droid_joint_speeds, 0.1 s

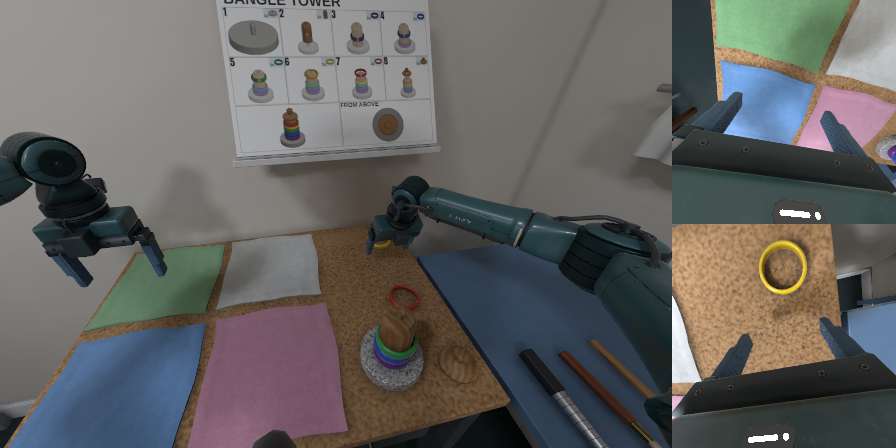R joints 74 43 -80 79 -112 72 -143, 605 -265 861, 32 1 -95, 1 -100 0, 94. L joints 94 51 -86 90 92 -97 40, 502 284 981, 0 0 -100, 0 -100 0, 110. Torso joints 362. Base. Head -12 35. Camera 116 -18 1307, 80 -17 -57, -21 -98 0

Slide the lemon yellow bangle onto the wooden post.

[0.01, -0.51, 0.04, -1.12, 0.13, -0.27, -0.61, 0.14, 0.00, 0.00, 0.00, 0.00, 0.00, 0.00, 0.00, 0.00, 0.000, 0.000, 0.000, 0.00, 0.00, 0.00]
